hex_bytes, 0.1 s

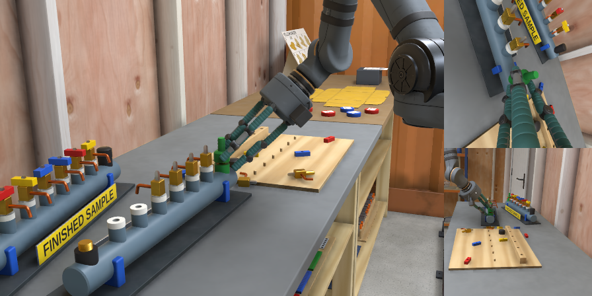R 7 305 1038, -72 68 -12, -67 -73 -11, 39. Base. Camera 397, -1 27 96, 100 2 0

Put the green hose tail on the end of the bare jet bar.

80080E7F38077FE7FDFF5800800800
